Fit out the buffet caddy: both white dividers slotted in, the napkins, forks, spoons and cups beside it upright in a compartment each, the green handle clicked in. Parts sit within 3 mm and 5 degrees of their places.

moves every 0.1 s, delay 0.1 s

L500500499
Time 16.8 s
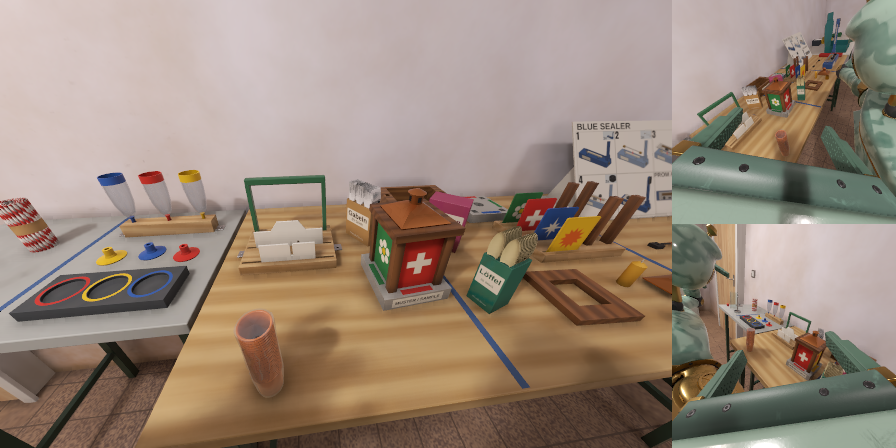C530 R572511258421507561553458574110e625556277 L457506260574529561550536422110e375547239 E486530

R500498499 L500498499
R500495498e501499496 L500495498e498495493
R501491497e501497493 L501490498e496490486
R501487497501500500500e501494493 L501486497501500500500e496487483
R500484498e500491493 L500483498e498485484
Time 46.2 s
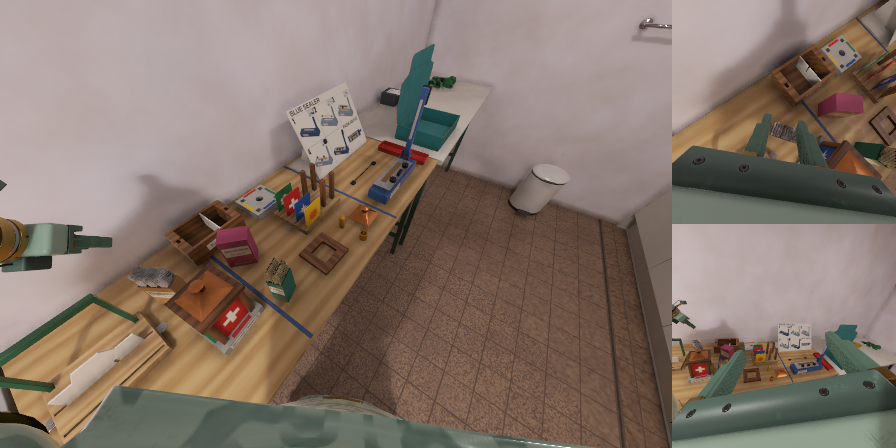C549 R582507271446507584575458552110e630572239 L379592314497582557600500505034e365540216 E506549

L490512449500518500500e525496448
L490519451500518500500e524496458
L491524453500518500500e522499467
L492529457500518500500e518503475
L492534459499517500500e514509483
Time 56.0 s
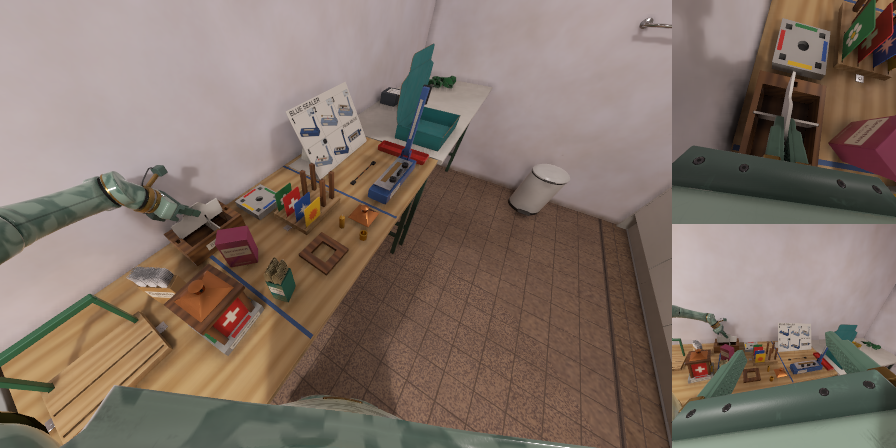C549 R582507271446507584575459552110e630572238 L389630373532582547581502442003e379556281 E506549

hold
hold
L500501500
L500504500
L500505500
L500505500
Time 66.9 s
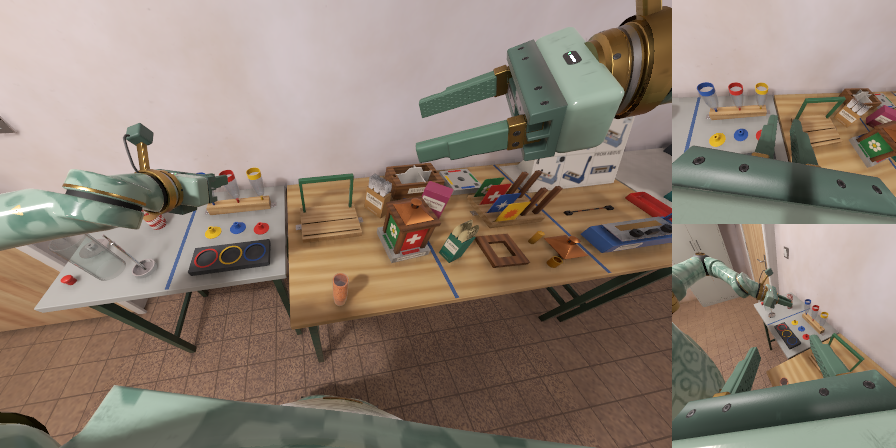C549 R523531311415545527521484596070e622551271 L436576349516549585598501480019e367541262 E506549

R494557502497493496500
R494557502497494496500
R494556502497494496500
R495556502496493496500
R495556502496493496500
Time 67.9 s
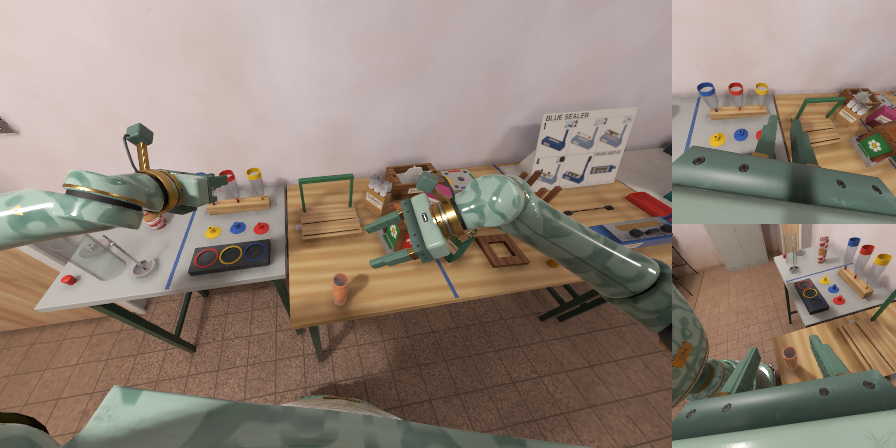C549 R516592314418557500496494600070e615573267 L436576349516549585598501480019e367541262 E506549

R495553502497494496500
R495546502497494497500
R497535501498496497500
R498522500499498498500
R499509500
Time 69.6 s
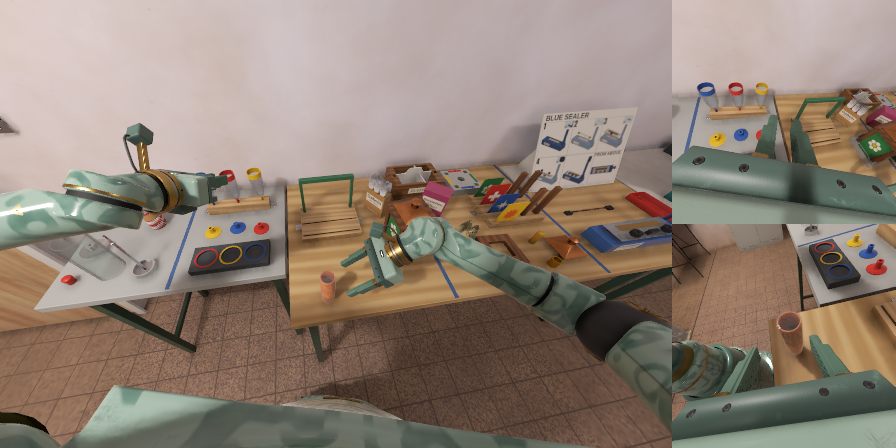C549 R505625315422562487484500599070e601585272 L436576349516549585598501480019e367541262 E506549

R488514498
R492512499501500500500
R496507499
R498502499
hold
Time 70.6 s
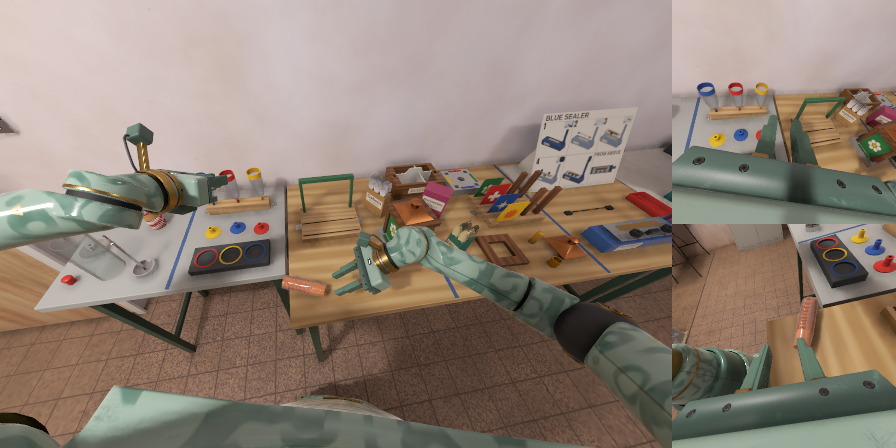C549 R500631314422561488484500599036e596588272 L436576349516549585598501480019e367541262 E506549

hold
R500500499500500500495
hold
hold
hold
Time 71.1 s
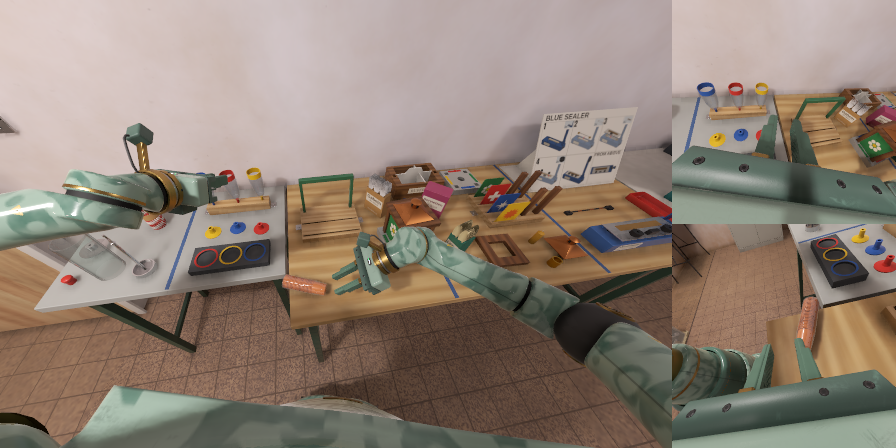C549 R500631314422561488484500599031e596588272 L436576349516549585598501480019e367541262 E506549

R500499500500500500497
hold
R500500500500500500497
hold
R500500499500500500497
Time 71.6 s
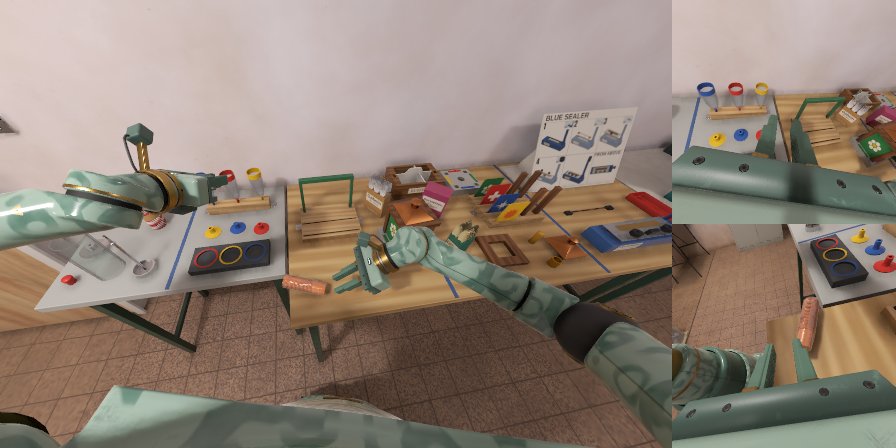C549 R500631314422562488484500599025e596588272 L436576349516549585598501480019e367541262 E506549

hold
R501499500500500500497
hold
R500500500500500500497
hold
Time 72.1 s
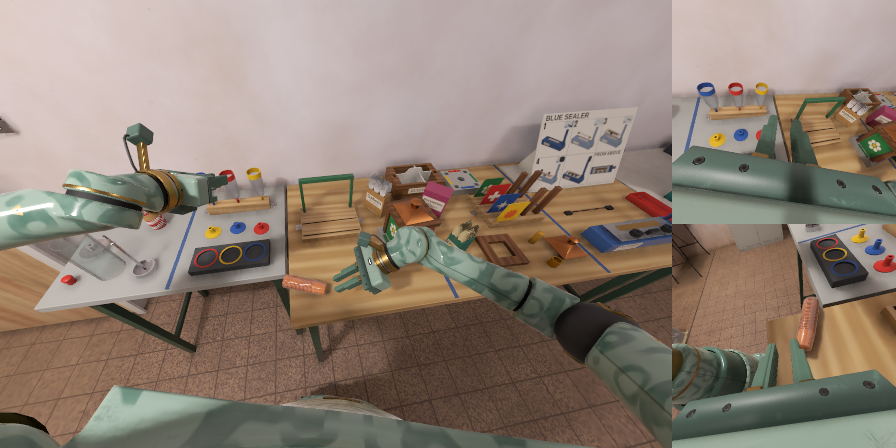C549 R500631314422561488484500599016e596588272 L436576349516549585598501480019e367541262 E506549

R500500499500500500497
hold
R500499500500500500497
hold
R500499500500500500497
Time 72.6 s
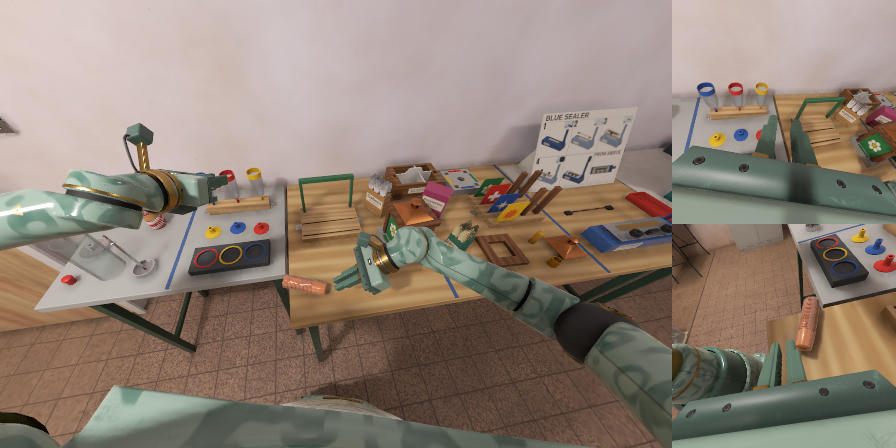C549 R500631314422561488484500599009e596588272 L436576349516549585598501480019e367541262 E506549

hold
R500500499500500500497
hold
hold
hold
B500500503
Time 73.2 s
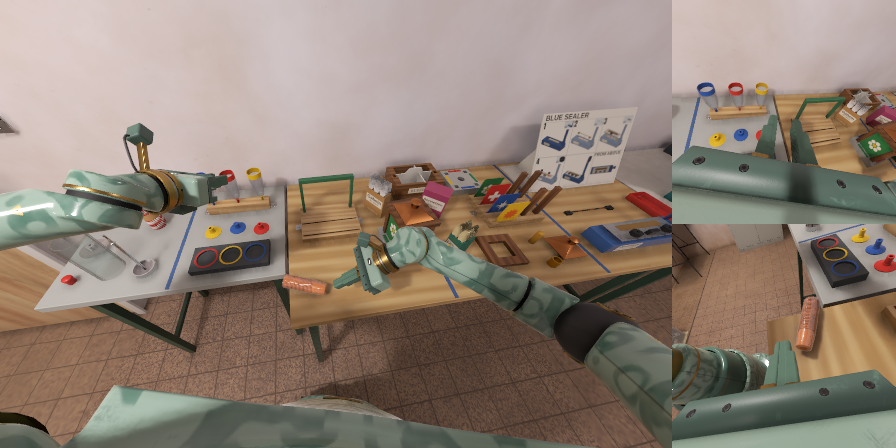C549 R500631314422561488484500599000e596588272 L436576349516549585598501480019e367541262 E506549

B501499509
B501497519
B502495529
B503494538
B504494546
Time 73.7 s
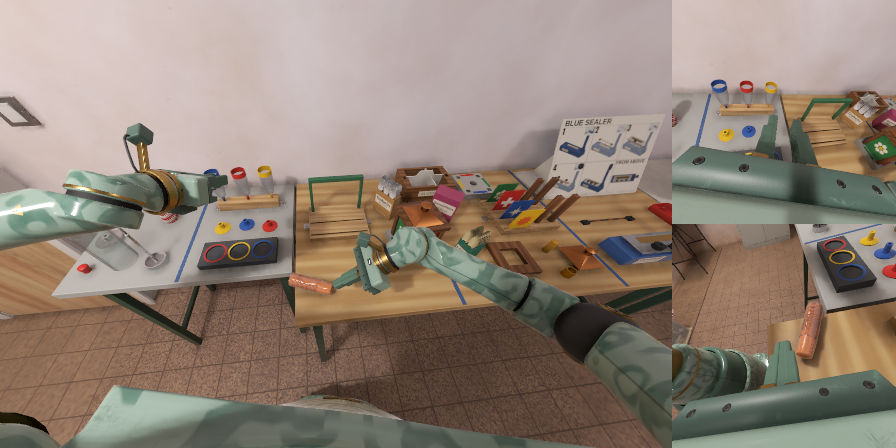C549 R500631314422561488484500599000e597588271 L436576349516549585598501480019e367541264 E506549

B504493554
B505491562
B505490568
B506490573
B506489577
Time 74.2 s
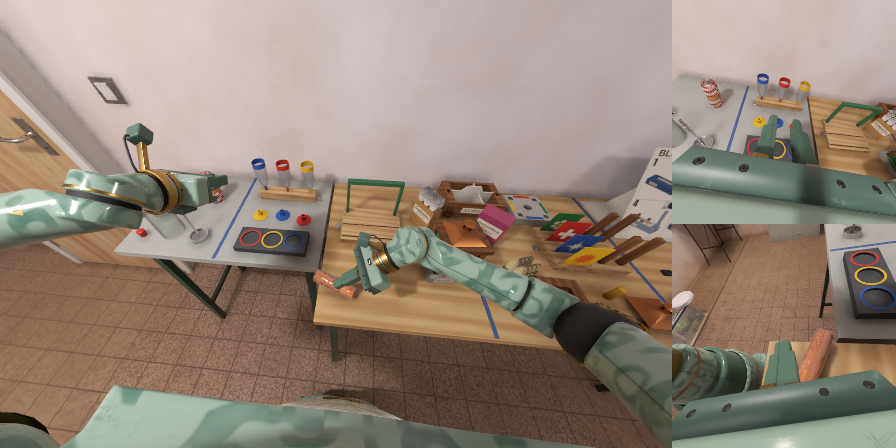C549 R500631314422561488484500599000e597588270 L436576349516549585598501480019e367541266 E506549

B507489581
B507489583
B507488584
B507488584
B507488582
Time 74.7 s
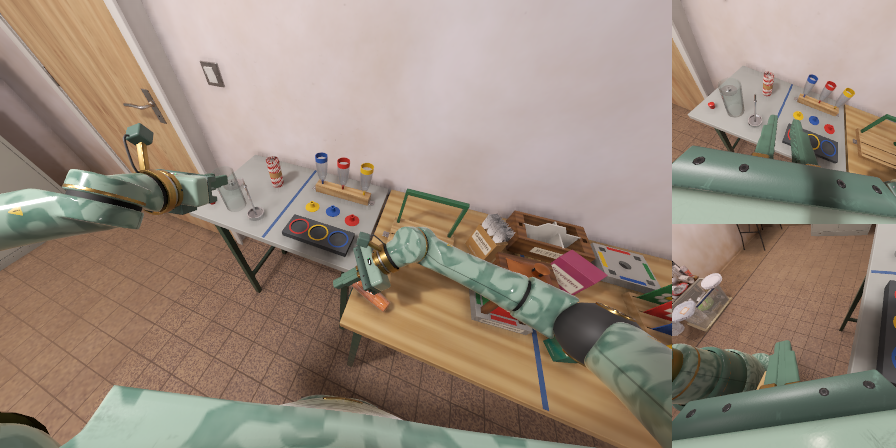C549 R500631314422562487484500599000e597588269 L436576349516549585598501480019e368541266 E506549

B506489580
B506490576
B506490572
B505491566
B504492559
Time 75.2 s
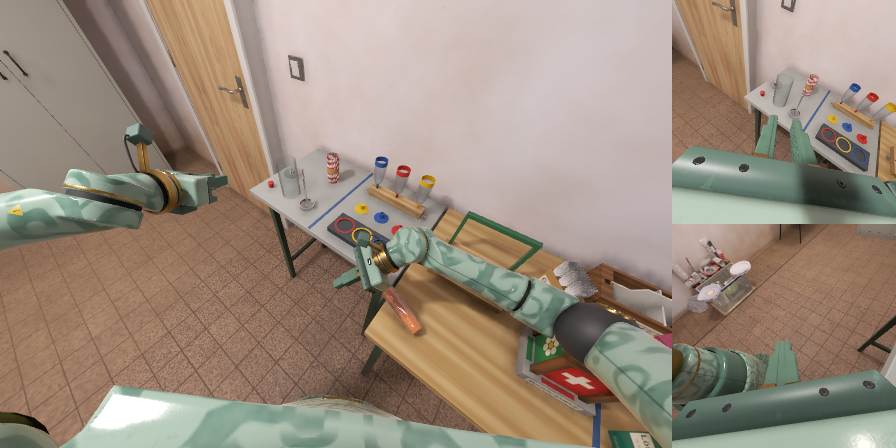C549 R500631314422562487484500599000e597588270 L436576349517549585598501480019e367541265 E506549

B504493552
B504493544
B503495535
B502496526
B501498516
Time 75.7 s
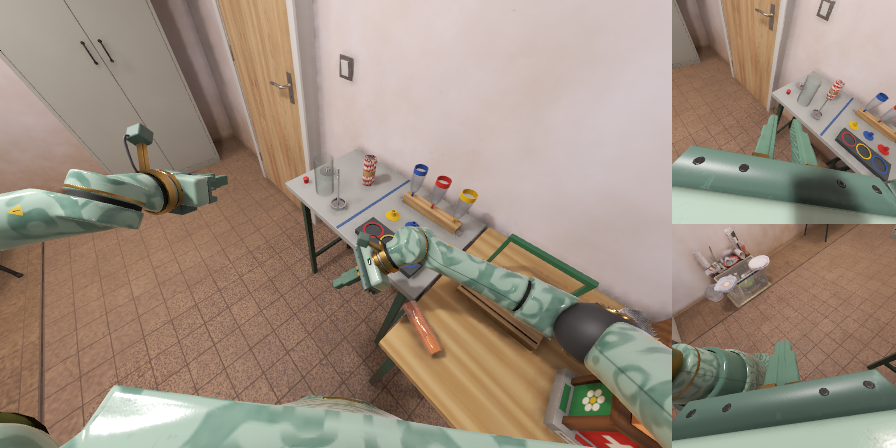C549 R500631314422561487484500599000e596588271 L436576349516549585598501480019e367541263 E506549

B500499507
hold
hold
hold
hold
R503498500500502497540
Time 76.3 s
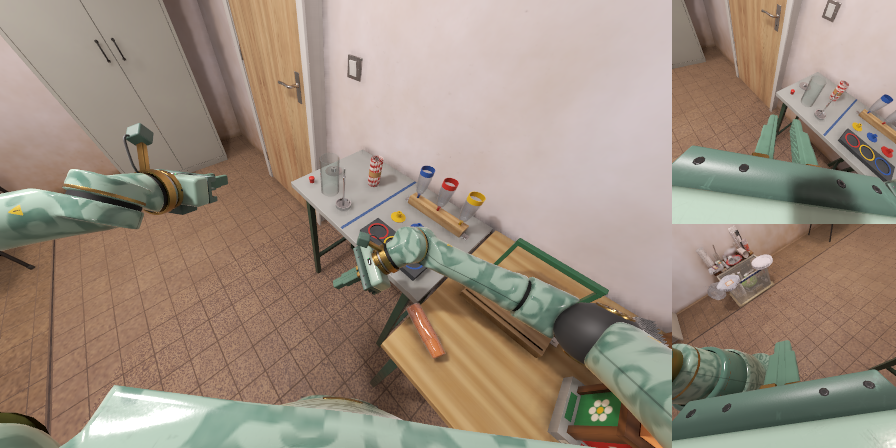C549 R500631314422561488484500599000e596588272 L436576349516549585598501480019e367541262 E506549

R506497501500505494540
R510496502500508491540
R513495502499511489529
R515494503499512488500
R516495502498512487500
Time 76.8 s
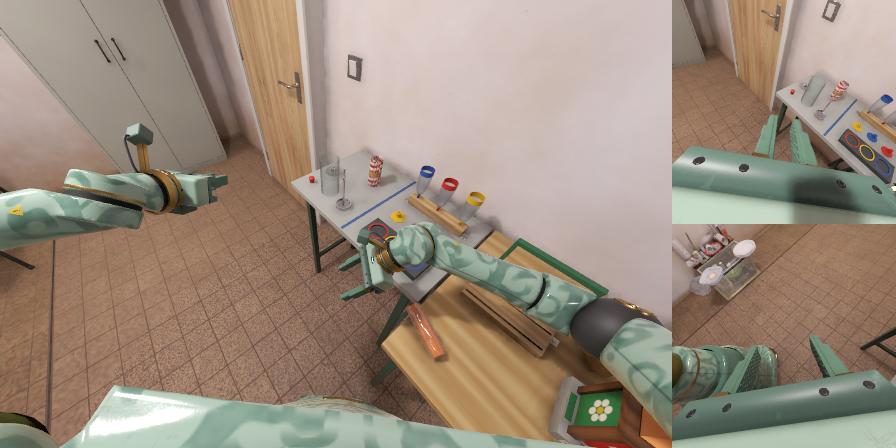C549 R505629315431572497498502600069e600585273 L436576349516549585598501480019e367541262 E506549

R517496502497513486500
R517497502496513486500
R517498501495513486500
R518498501495512486500
R518498501494512487500
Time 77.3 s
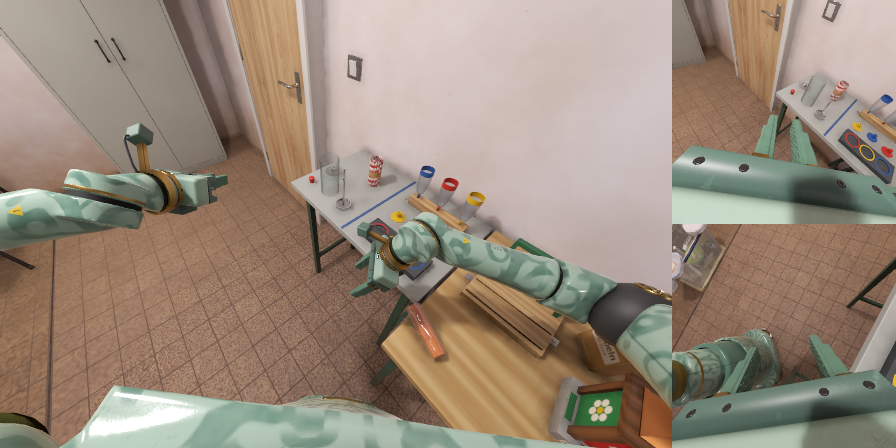C549 R514628316451587505522507597069e603579276 L436576349516549585598501480019e367541262 E506549

R518498500494512487500
R518499499494512487500
R518499500493512487500
R518500500492512487500
R517500499492513487500
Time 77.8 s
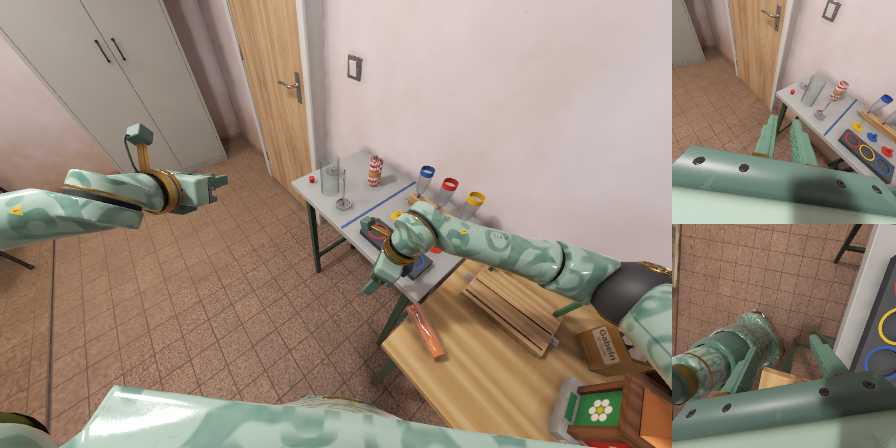C549 R523627316474596503545510589069e602572281 L436576349516549585598501480019e367541262 E506549

R517500499493513487500
R518500499493512488500
R518501498492512488500
R517501498491512488500
R517501498491512488500
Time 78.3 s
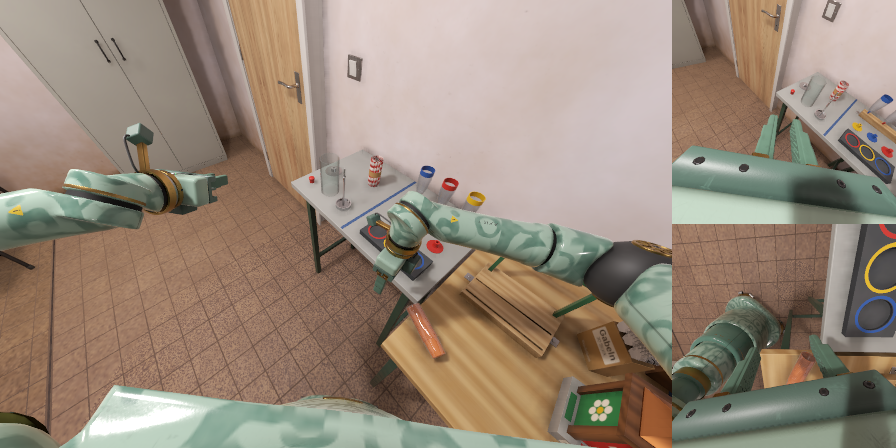C549 R532628315495600492566509575069e599567286 L436576349516549585598501480019e367541262 E506549

R517502498491512489500
R517502498490512489500
R517503497490513489500
R516503498490513490500
R516504497489512491500
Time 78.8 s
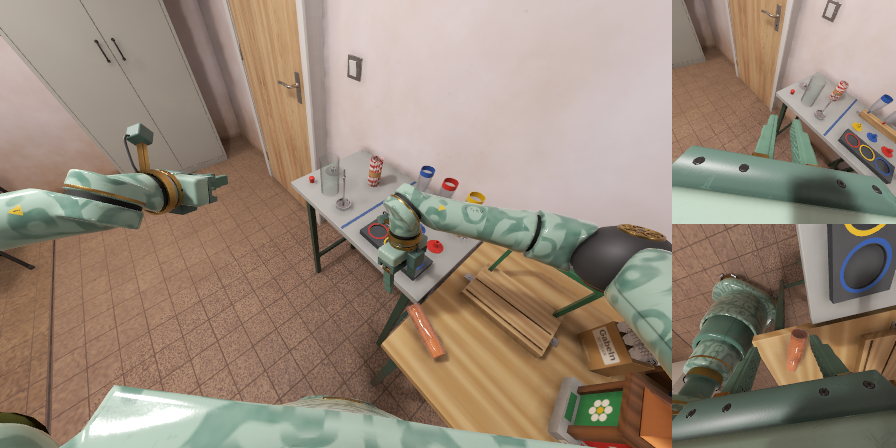C549 R541629314511596474583506556069e595564289 L436576349516549585598501480019e367541262 E506549

R515504497489512491500
R514504497489512491500
R513505497489512492500
R512506497490511494500
R509505498492508496500
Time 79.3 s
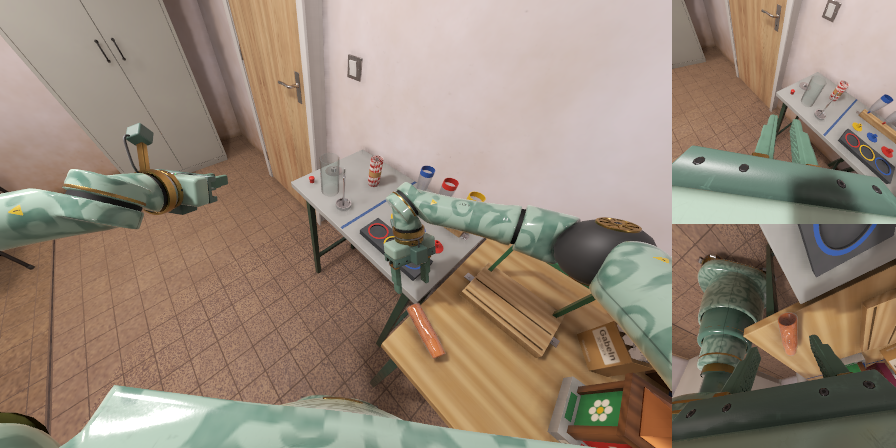C549 R549632313516586452594502535069e590563292 L436576349516549585598501480019e367541262 E506549

R506503498495506497500
hold
hold
hold
hold
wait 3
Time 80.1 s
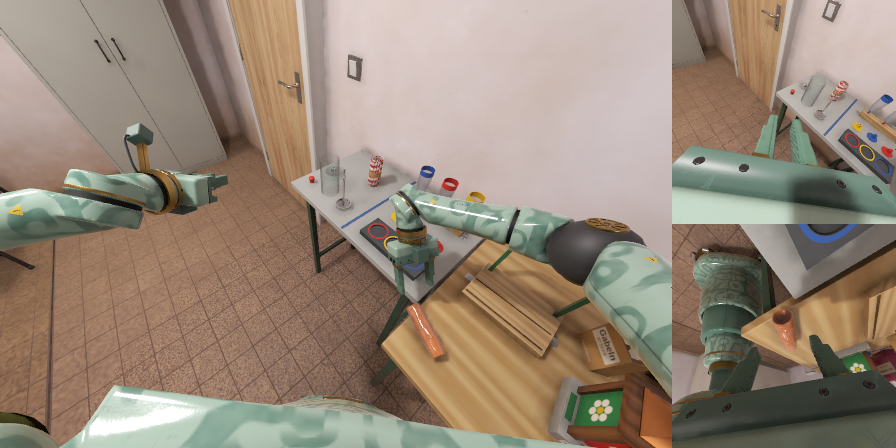C549 R551633313515582445596501528069e589564292 L436576349516549585598501480019e367541262 E506549

R502507497
R503515493499500500500
R504522489
R504524488
R505524488
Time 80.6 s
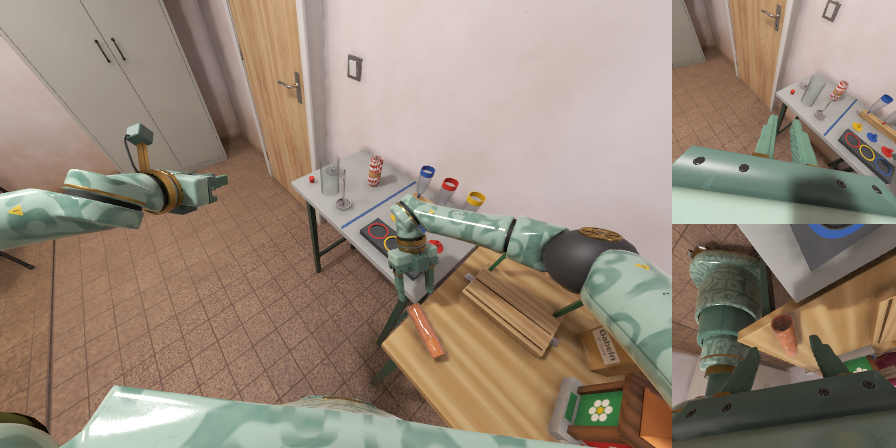C549 R552640310515582444596501528069e589567291 L436576349516549585598501480019e367541262 E506549

R504522488
R504520487
R503518488500500500497e503514491
R503515490
R503512492500500500497
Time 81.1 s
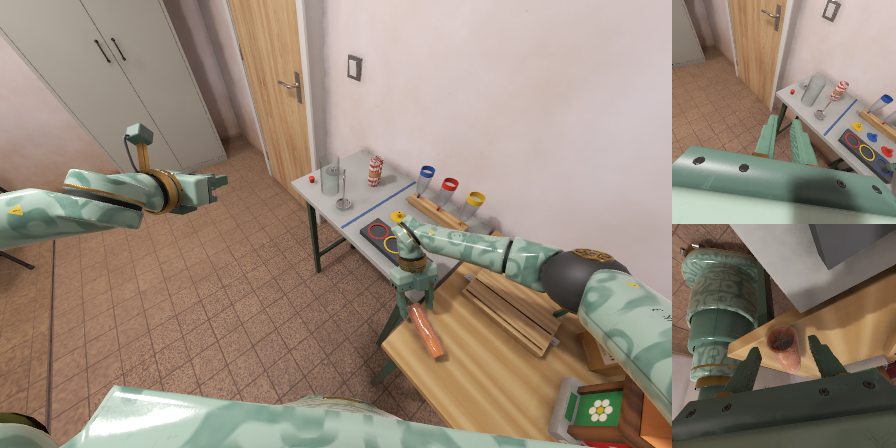C549 R554651303515581444596501528066e590574287 L436576349516549585598501480019e367541262 E506549

R502507495
hold
hold
R500499500500500500497
hold
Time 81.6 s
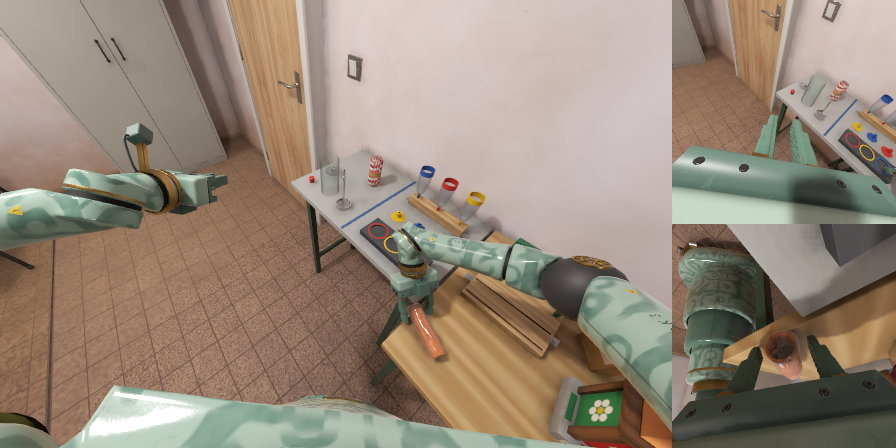C549 R555653302515582444596501528060e591577285 L436576349516549585598501480019e367541262 E506549

R500500500500500500497
hold
R500500500500500500497
hold
R500499499500500500497
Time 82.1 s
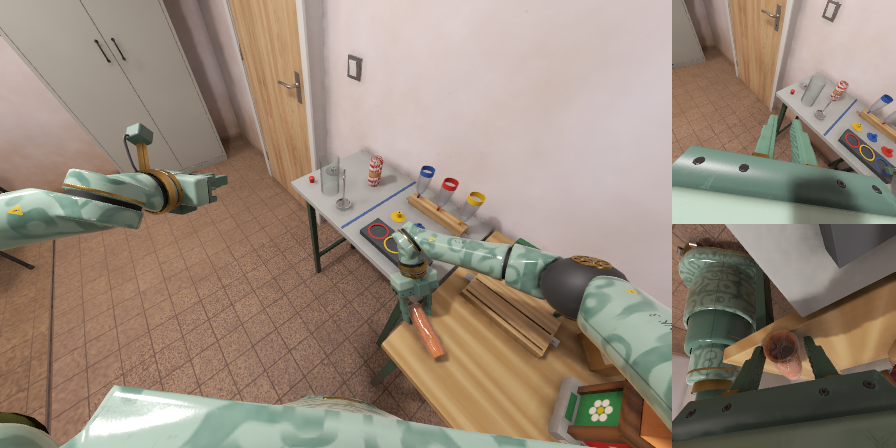C549 R555653302515581444596501528054e591577285 L436576349516549585598501480019e367541262 E506549

hold
R500500500501500500497
R500500500
R500500500500500500497
hold
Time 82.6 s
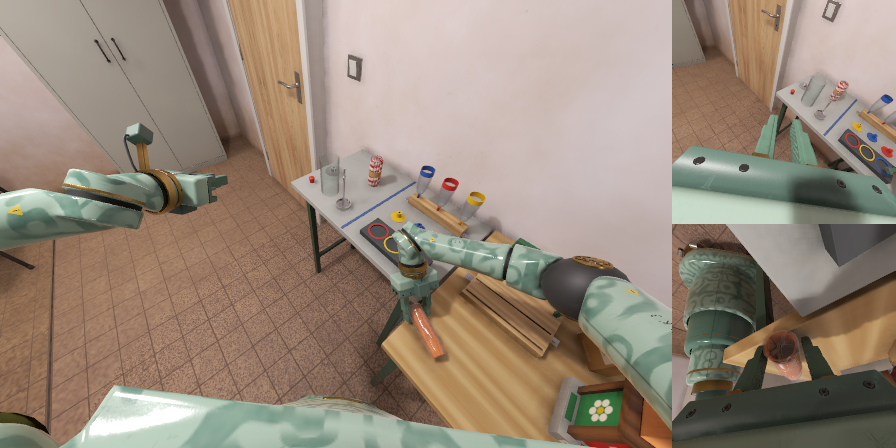C549 R555653302515582445596501528045e591577285 L436576349516549585598501480019e367541262 E506549

R500499499500500500497
R500499499
R500500500500500500497
hold
R500500500500500500497
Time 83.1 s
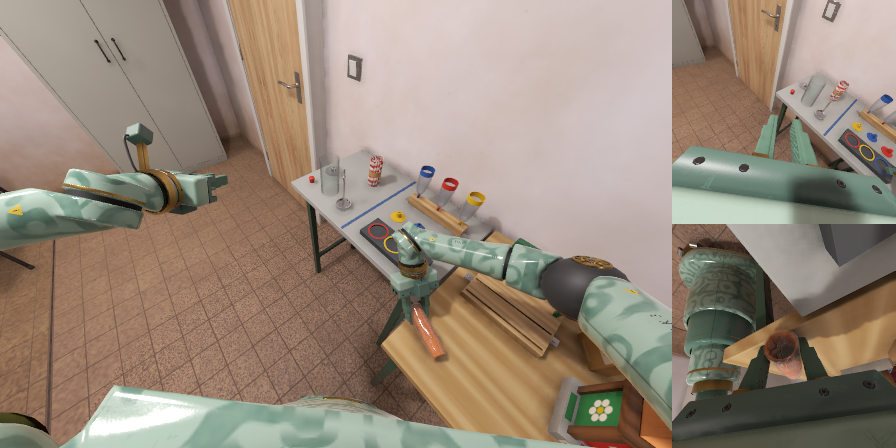C549 R555653302515582444596501528040e591577285 L436576349516549585598501480019e367541262 E506549

hold
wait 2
R500492499
R500483499
R500476500
R500472500
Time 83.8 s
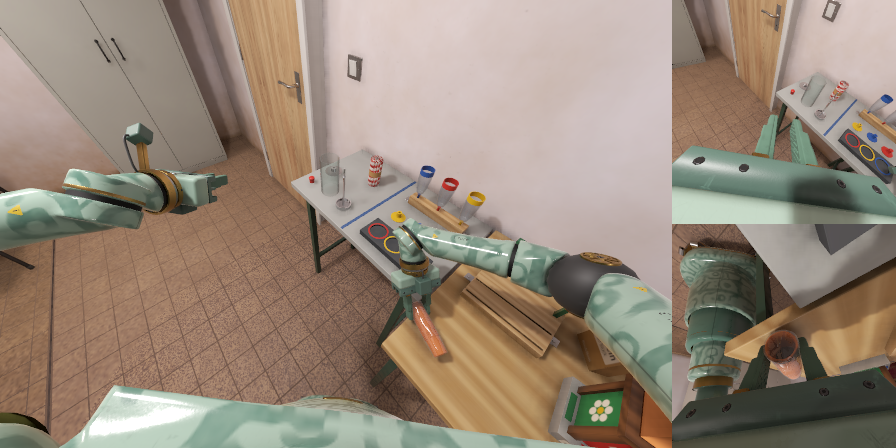C549 R554649302515582445596501528039e592575285 L436576349516549585598501480019e367541262 E506549

R500463500
R500454500
R500448500
R500446500
R500445500e510472503
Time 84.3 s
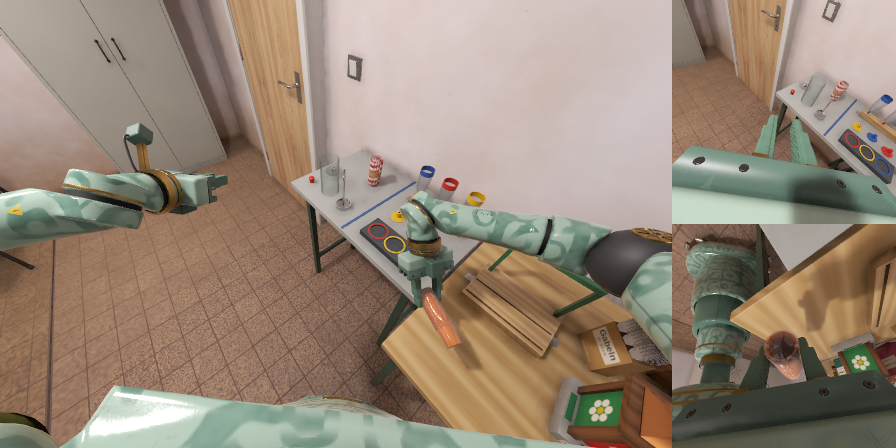C549 R555627302516582445596501528039e599563287 L436576349516549585598501480019e367541262 E506549

R500444500
R499444500
R500445500
R500448500
R500452500
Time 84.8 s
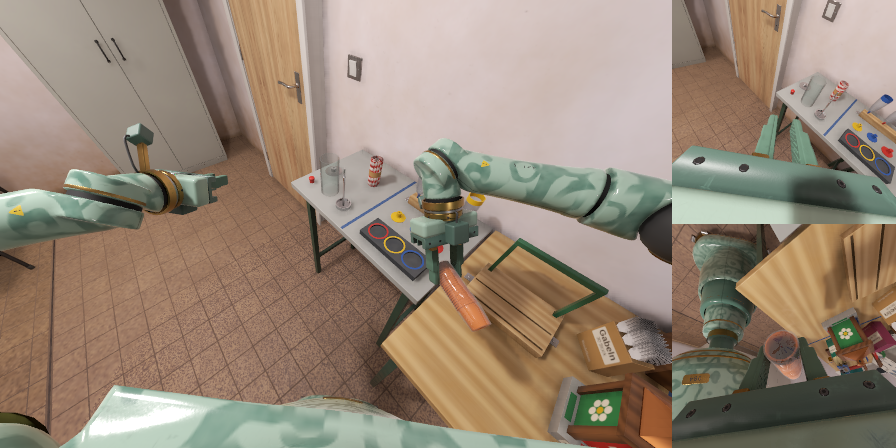C549 R555598302516582445596501528039e603547289 L436576349516549585598501480019e367541262 E506549

R500462499
R500474499
R500487500e498487501
hold
hold
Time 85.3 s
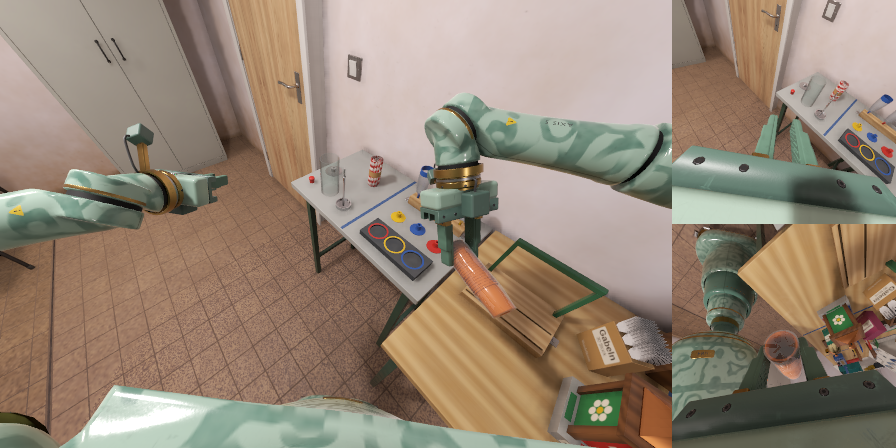C549 R555583302516582445596501529039e604535289 L436576349516549585598501480019e367541262 E506549

hold
B499499499
B497495497
B494489495
B491483492
B487477489
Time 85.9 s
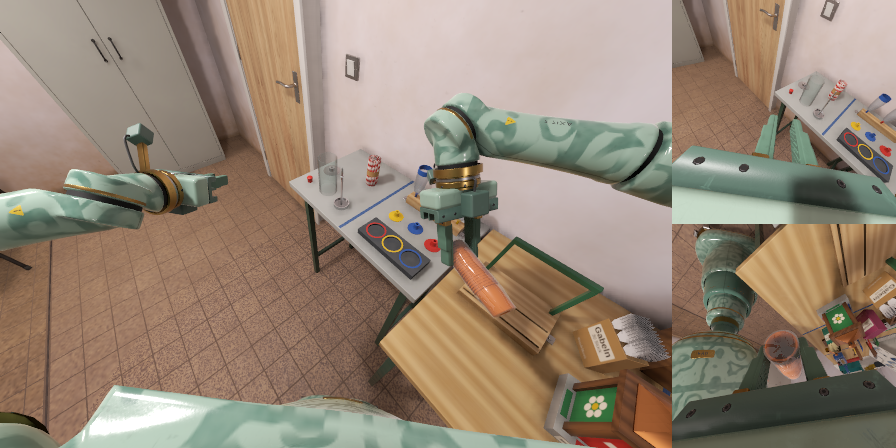C549 R555583302516582444596501528039e604534289 L436577349517549585598501480019e367541262 E506549

B484472486
B481468483
B479464481
B477460480
B475457479
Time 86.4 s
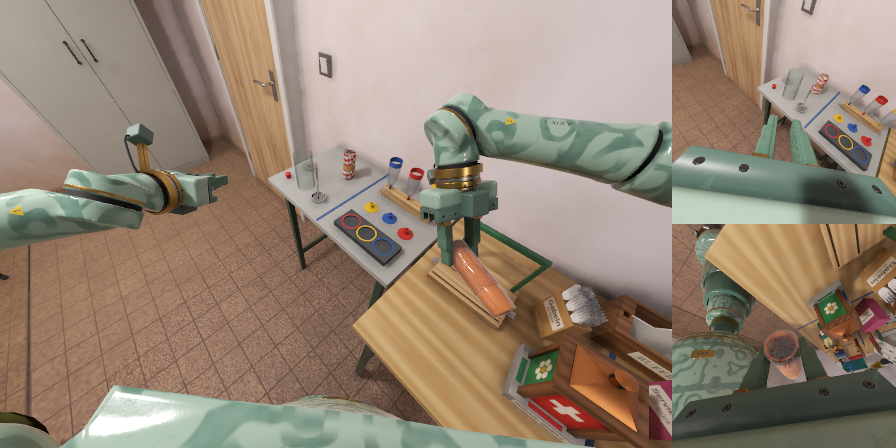C549 R555583302516582444596501528039e604534289 L436577349517549585598501480019e367541262 E506549

B474455477
B473454476
B472453476
B472453476
B473454476
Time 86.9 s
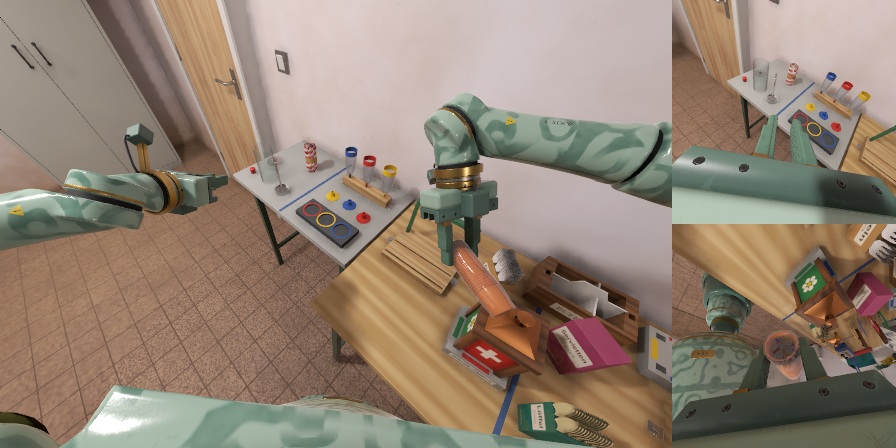C549 R554583302516582444596501528039e604534289 L436576349516549585598501480019e367541262 E506549

B474455477
B476457479
B477461480
B479465482
B482469484
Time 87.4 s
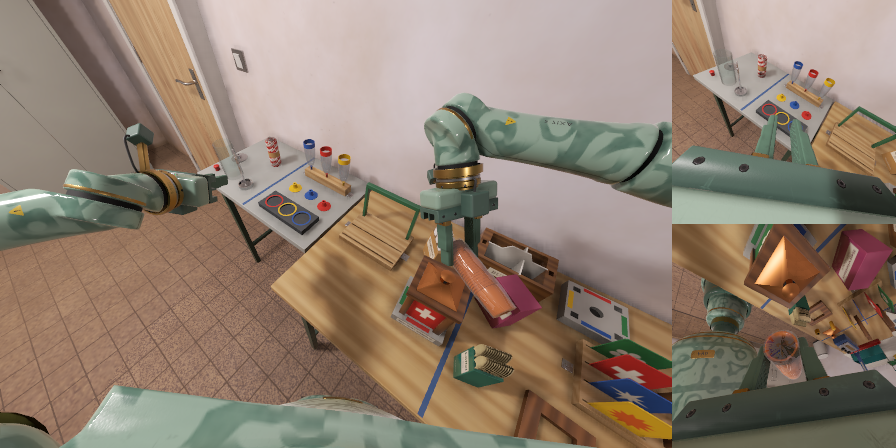C549 R554584302516582445596501528039e603534289 L436576349516549585598501480019e366541262 E506549

B485473487
B488478489
B491484492
B495490495
hold
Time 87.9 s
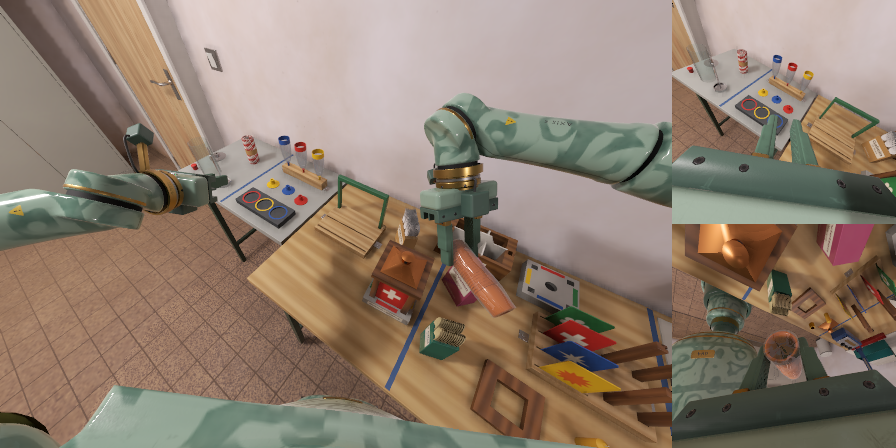C549 R554584302516582445596501528039e603534290 L436576349516549586598502480019e366541263 E506549

hold
hold
hold
hold
hold
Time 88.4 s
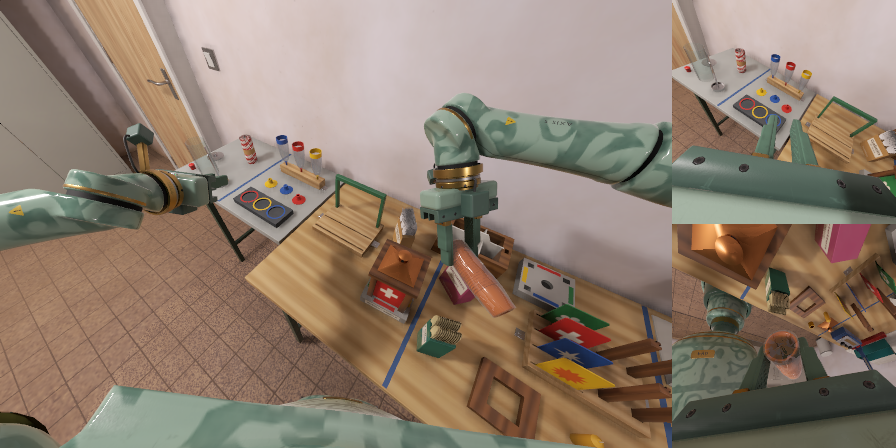C549 R555583302516582444596501528039e604534289 L436576349516549585598501480019e367541262 E506549

hold
R505500504503500501500
R512500509507501502500
R520501515511501503500
R525501519515501504500
